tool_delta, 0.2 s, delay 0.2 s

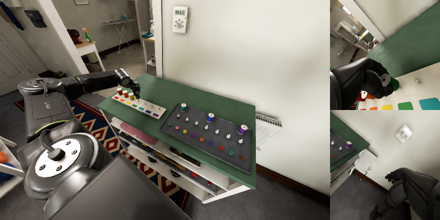R 535 275 -87, 0 100 0, 61 0 79, 81, tips 13 -10 103, 18 89 104, 3 90 105, -11 90 102, -24 88 86. L -194 467 611, 0 100 0, -18 0 -98, 24, tips 12 -20 104, 19 -57 105, 5 -56 105, -9 -36 47, -18 -35 42. Base. Head 38 46. Camera 558, 0 72 70, 100 0 0

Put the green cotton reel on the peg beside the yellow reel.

R500500500500500500500 L499500514500500500485t501483495i499507498m500509497r500501501l500500500 B500500500 E499500
